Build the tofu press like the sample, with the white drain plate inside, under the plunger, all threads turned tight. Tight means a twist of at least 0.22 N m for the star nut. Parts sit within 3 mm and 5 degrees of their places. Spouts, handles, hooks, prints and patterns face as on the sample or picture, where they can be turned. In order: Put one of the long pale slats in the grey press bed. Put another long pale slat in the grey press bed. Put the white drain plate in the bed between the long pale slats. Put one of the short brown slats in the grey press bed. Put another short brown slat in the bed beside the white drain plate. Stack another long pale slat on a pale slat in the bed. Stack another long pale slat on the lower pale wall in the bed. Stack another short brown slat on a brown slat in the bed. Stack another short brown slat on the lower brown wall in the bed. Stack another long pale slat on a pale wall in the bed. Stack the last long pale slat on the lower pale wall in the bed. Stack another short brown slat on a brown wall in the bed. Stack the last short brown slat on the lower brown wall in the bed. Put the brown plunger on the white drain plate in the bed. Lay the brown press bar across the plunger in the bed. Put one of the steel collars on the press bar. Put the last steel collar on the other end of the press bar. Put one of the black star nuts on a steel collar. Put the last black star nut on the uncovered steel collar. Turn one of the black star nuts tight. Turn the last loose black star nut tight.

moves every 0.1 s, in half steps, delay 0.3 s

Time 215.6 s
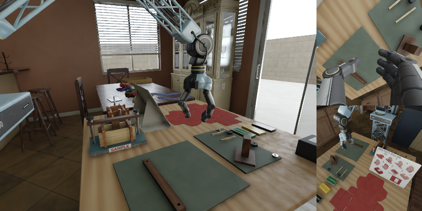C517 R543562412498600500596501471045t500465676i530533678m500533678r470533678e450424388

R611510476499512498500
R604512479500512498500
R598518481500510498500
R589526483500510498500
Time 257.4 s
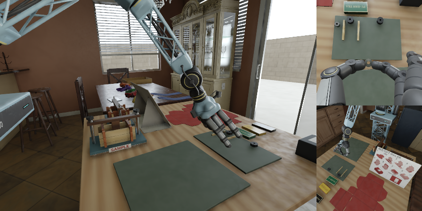C517 R556582416543589515538497408014t500478658i530608670m500516660r470608669e454428387

R395472533501490502500
R397474540501490502500
R401472543500492502500
R399472549500490502500
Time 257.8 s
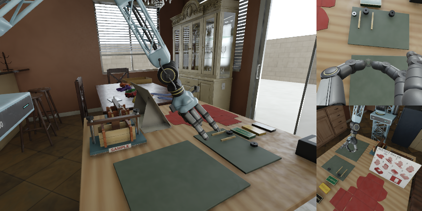C517 R534576421542589518545496411014t500478658i530608670m500516660r470608669e444416385

R402472554500490502500
R404472554500490502500
R407472559500490502500
R408472563500490502500
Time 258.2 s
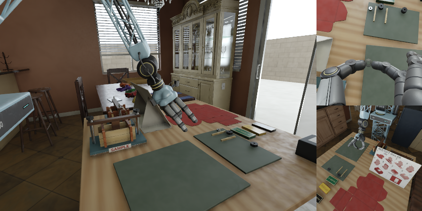C517 R513570431540589521551497414014t500478658i530608670m500516660r470608669e432407388

R414474565500492502500
R415474565500490500500
R420476564500490500500
R428476558500492500500
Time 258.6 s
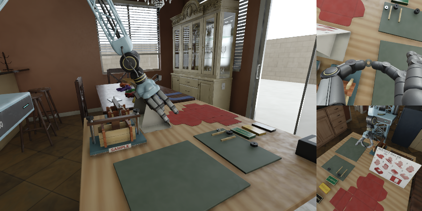C517 R494564443538589523557497418014t500478658i530608670m500516660r470608669e417401395

R432478557500492502500
R433480553500492500500
R435480552500492500500
R435480552500494500500
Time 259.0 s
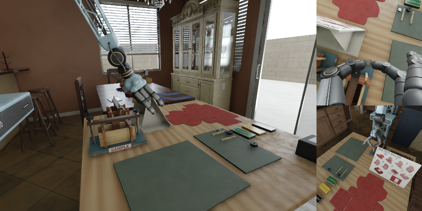C517 R478559456537589525562497421014t500478658i530608670m500516660r470608669e402398402

R431478555500492500500e433492522
R426480556500492500500e434492514
R422482557500492500500
R413488560500492500500
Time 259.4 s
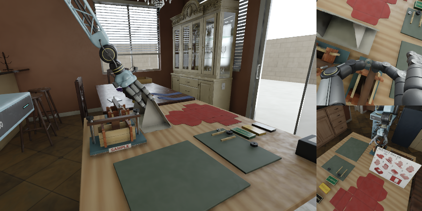C517 R466556465536589527565497424014t500478658i530608670m500516660r470608669e391397406

R404500561500490500500
R408516553500490500500
R426540539500490500500
R448556528500492500500
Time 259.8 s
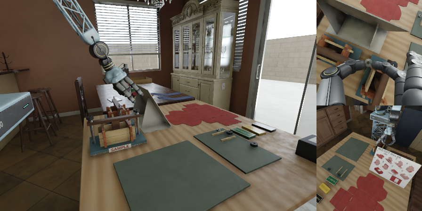C517 R447552479534589529570497429014t500478658i530608670m500516660r470608669e373397411

R474556514
R491540504
R498520500
hold
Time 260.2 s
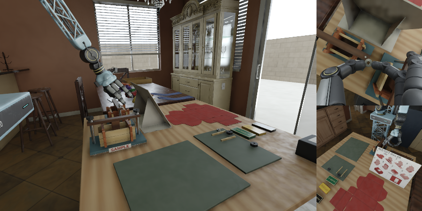C517 R434561486532589531574496433014t500478658i530608670m500516660r470608669e370401419

hold
hold
hold
hold
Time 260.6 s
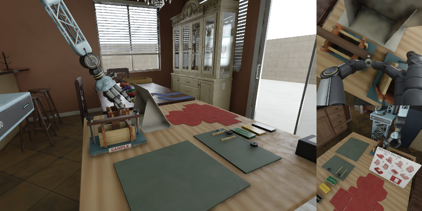C517 R433565487532589531574497433014t500478658i530608670m500516660r470608669e372403420

R503502503501498502500
R507502506
R511502507
R506502508502500500500
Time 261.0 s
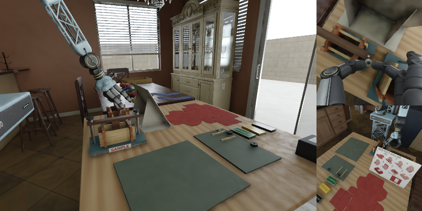C517 R433565487532589531574497433014t500478658i530608670m500516660r470608669e373402420

R506502508
R511502507
R508502508501500502500
R506502508
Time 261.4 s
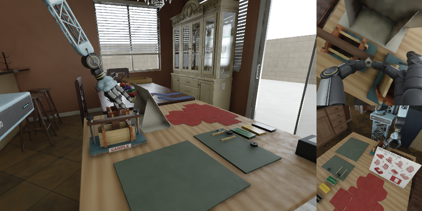C517 R434565488531589532575498434014t500478658i530608670m500516660r470608669e376403420

R505504503
R500508502
R500510500
R500510498
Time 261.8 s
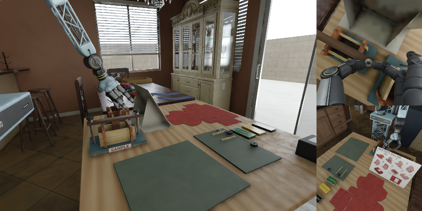C517 R436566490530589533575500433014t500478658i530608670m500516660r470608669e379404420

R500510498
R500510500
R500510500
R500510500
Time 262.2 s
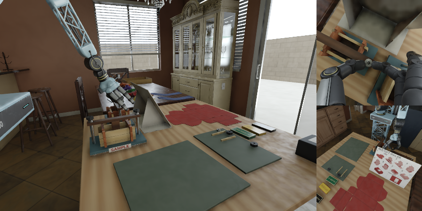C517 R436568490530589533575500434014t500478658i530608670m500516660r470608669e381405422

R498510500
R500510500
R500508498
R500508498
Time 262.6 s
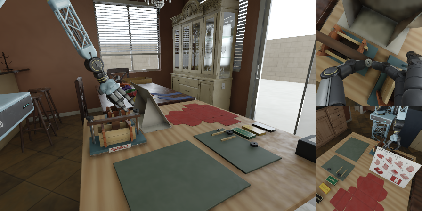C517 R436570490530589533575499433014t500478658i530608670m500516660r470608669e382406423

R500510498
R500510500
hold
R500500500
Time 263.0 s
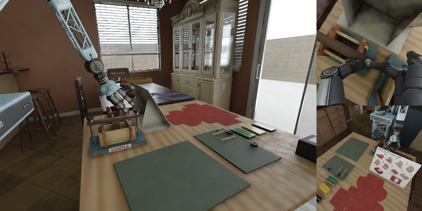C517 R436572490530589533575500434014t500478658i530608670m500516660r470608669e383407423

hold
hold
hold
hold
hold
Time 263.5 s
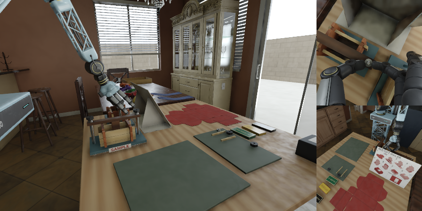C517 R436573490530589533575500434014t500478658i530608670m500516660r470608669e384407424

Rm500496498
Rt500501499m500498499
Rt500499500m500500501
Rm500501500
Rt500499500
R500498500t500498500m500502500
R500492500t500497500i500504497m500504500r500504498
R500476498t500497500i500510493m500506500r500510493
R501458494t500499500i500513491r500512491
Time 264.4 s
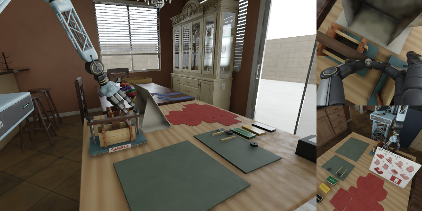C517 R436573490530589533575500434016t500477658i530608670m500517660r470608669e384407424

R513438483i500511491r500506495
R527428468498498500500i500507494r500505495
R550434451496496501500i500505496r500505496
R567448438496496501500i500505496
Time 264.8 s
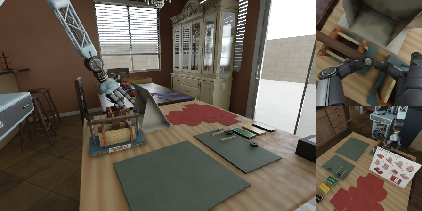C517 R437565489530589533575500434024t500475658i530620661m500522661r470616664e380403419

R580472436496496501500i500505496r500504496
R581490440496496501500r500505496e562490460
R582504446496494501500r500505495e565502473
R584510451496494501500r500505496
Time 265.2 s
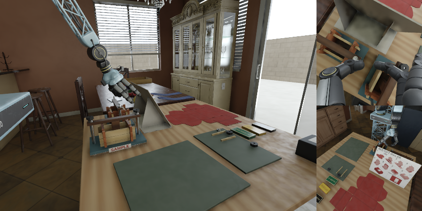C517 R449554477529590532577498436024t500475658i530624658m500523661r470620661e386396406

R588518452496496501500
R593524457496496501500e572520491
R599528461496494501500
R601530466496494501500
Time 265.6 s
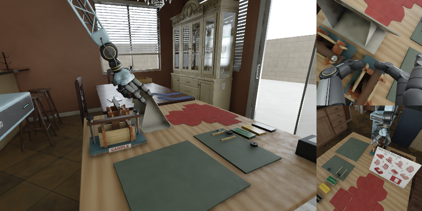C517 R466556467527591530579497439024t500475658i530625657m500523661r470625657e400397401

R605532469496496501500
R608534474496496499500
R608534480496494499500
R609536484496494499500
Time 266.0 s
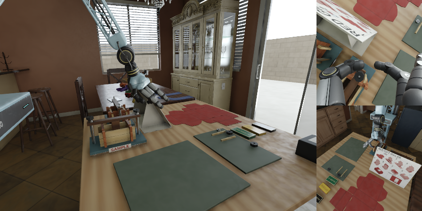C517 R484562460525593528581496442024t500475658i530625657m500523661r470625657e412401400

R610534490496496499500
R608534496496496499500
R610532499496494499500
R611534501496494499500
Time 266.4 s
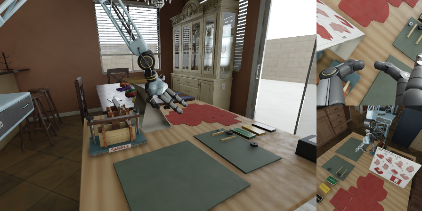C517 R509570456524594526584494445024t500475658i530625657m500523661r470625657e431414402

R610534505496496499500
R609534511496496499500
R608532513497496497500
R610532515497494497500
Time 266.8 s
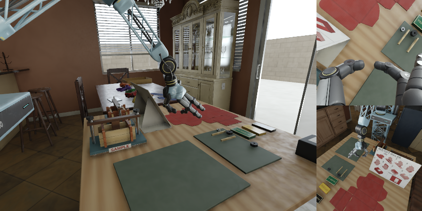C517 R532577457522595524586493449024t500475658i530625657m500523661r470625657e443428406

R609532517497494497500
R609532517496496499500
R604532520496496499500
R598530521497496497500
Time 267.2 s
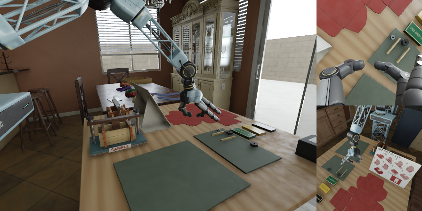C517 R554584460521595522588491453024t500475658i530625657m500523661r470625657e455446410

R592528519497496497500
R579528516499496498500
R566530515499496498500
R556532514
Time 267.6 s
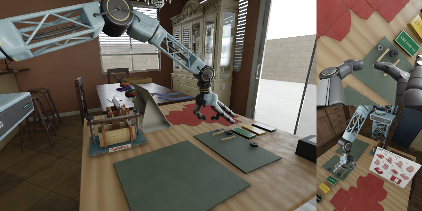C517 R574590463520596519589490456024t500475658i530625657m500523661r470625657e465470412

R541532510
R526532504500498498500
R512518503
hold
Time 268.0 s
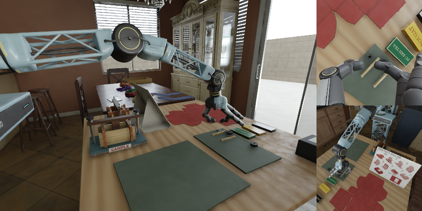C517 R586597466520596518590489458024t500475658i530625657m500523661r470625657e471493409

R500498500500500498500
R500498500
hold
R500512502498504500500
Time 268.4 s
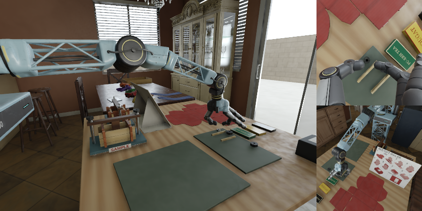C517 R587599466521596518590488459024t500475658i530625657m500523661r470625657e472497408

R498520501494508499500
R495530503494510500500
R498532501496508499500
R500530500
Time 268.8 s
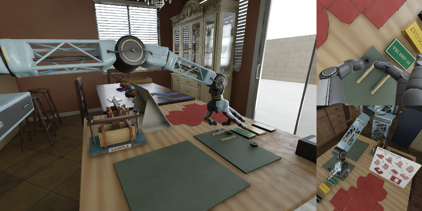C517 R587601466522596516589487457024t500475658i530625657m500523661r470625657e472499409

R500522500498500500500
R500512500
R500506500
hold
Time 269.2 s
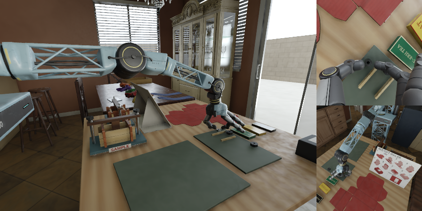C517 R587607466522597513588486454024t500475658i530625657m500523661r470625657e471506410

hold
hold
R498502500
hold
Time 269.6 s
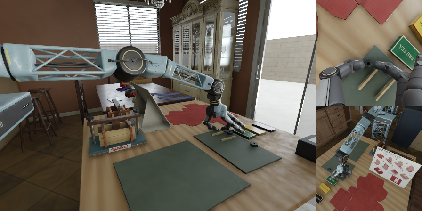C517 R587608466522597513588486454024t500475658i530625657m500523661r470625657e472507410

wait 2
Rt500504500m500496500
Rt500505500m500494500
hold
Rt500504500m500494500
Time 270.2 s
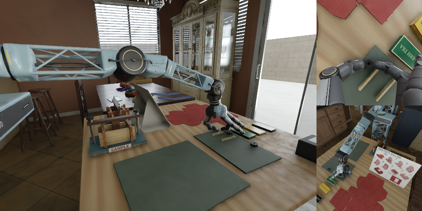C517 R587608466522597513588486454024t500476658i530625657m500523661r470625657e471507410

Rt500499499m500499499
Rt500500499i500497502m500496498r500498501
Rt500500498i500494505m500496497r500495504
Rt500502499i500493506r500494505
Ri500492506m500497499r500492506
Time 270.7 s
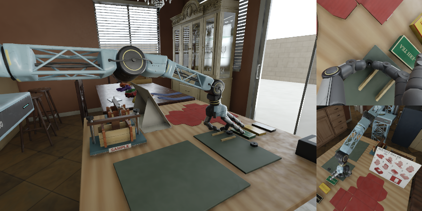C517 R587608466522597513588486454015t500480659i530625657m500517661r470625657e471507410

Ri500492506r500492506
Ri500493505r500492506
R500496500i500493504r500493505
R500488500i500495503
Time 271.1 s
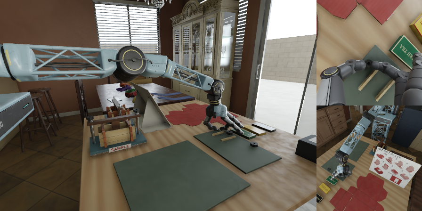C517 R587608466522597513588486454014t500479658i530618663m500516659r470619662e471507410

R500482500
R500478500
R500484500
hold
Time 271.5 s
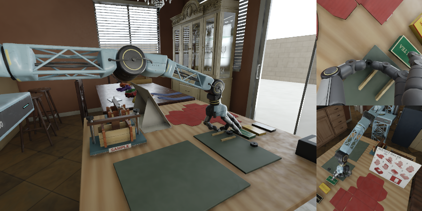C517 R587607466522597513588486454013t500479658i530609669m500516660r470610668e471505410

hold
hold
R498478500
R494456500
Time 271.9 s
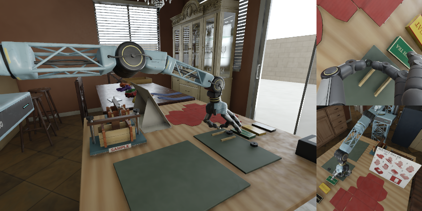C517 R587604466522597513588486454013t500479658i530608669m500516660r470609669e471503410

R486424505
R475412508t500502499m500498500
R459400516500502502500i500501500
R440402524r500501500
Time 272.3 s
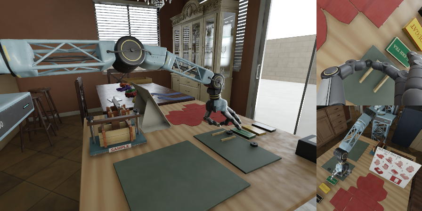C517 R586596467522597513588486454013t500479658i530608669m500516660r470609669e470494412

R428408531500502502500t500502499i500501499m500497499r500501499
R419420535500502502500e436392533
R410430537e430400534
R405438540499502504500e429412529
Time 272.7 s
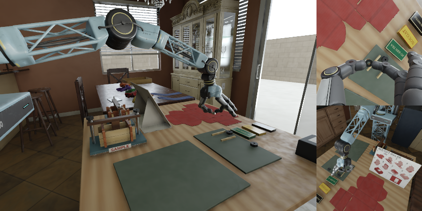C517 R577579470522597513587486454013t500480658i530610669m500516661r470610668e464475415

R401446541501502504500t500503499e430420526
R401452541i500500501m500496498r500499501
R396458544500502502500i500499501
R394462545499502504500r500498501
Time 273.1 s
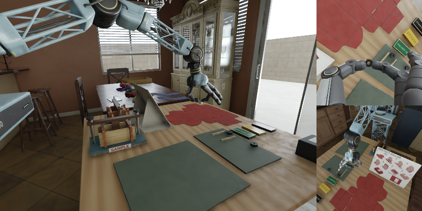C517 R556564479521597514587488452013t500480658i530610668m500516661r470610668e446449423

R394468545
R396470546499502504500
R394472545
R394472545500502502500
